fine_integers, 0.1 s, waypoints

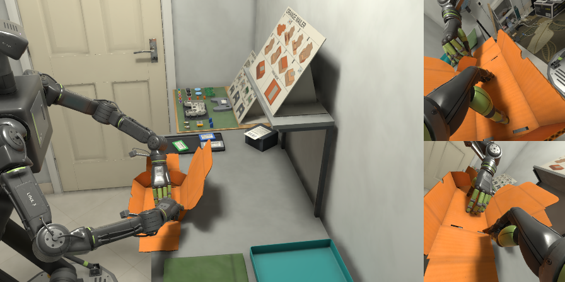R 498 -153 816, 19 36 -91, 41 82 41, 0, tips 13 46 123, 21 50 125, 4 49 125, -13 51 122, -28 86 110. L 467 19 774, 1 -3 -100, 4 100 -3, 96, tips 15 14 122, 21 -103 125, 4 -102 124, -12 -105 122, -28 -103 103. Base. Camera 475 -1338 1850, 13 85 -52, 99 -16 -1
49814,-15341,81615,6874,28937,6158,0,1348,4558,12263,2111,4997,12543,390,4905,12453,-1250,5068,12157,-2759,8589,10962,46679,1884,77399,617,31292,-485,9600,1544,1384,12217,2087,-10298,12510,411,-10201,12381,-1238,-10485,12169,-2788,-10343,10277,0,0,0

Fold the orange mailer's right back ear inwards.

49619,-12468,81576,10481,27487,5607,0,1896,7279,10777,1933,3224,11679,465,4222,12081,-1254,5111,12163,-2791,8535,11009,46356,2235,75797,668,31444,-48,9600,1546,984,12419,2083,-10283,12531,361,-10385,12574,-1240,-10471,12172,-2795,-10338,10280,0,-22,-5
